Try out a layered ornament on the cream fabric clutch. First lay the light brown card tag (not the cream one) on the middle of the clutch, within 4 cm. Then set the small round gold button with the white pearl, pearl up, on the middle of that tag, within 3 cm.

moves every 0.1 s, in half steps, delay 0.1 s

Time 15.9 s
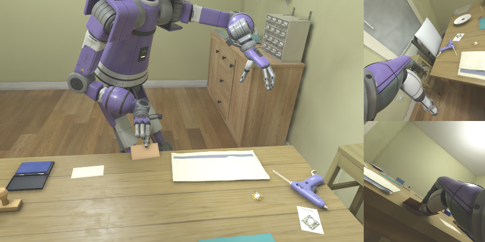C528 R471640474509564424508423436000t514540626i516552626m506544574r490540566e395602539 L578591515500600500421500561096t515512623i521394624m504394625r487393622e569546606

R503462482t501507497i501493498m500500498r500500498
R502470486m500500497r500500497
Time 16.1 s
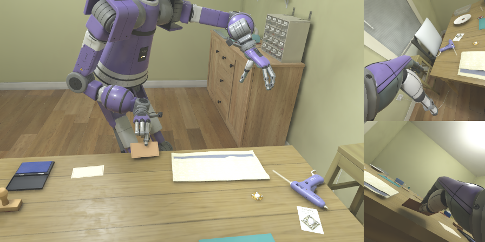C528 R472636472509564424508423436000t515539625i517552626m506544574r490540565e394601538 L578591515500600500421500561096t515512623i521394624m504394625r487393622e569546606

R500486492m500500497
Rm500500497r500500497
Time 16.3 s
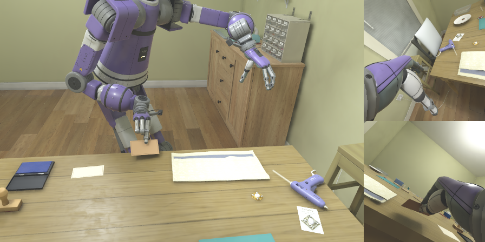C528 R472634471509564424508424436000t515539625i517551626m506544571r490540563e394601538 L578591515500600500421500561096t515512623i521394624m504394625r487393622e569546606

Rm500500497r500501498
Rr500501498
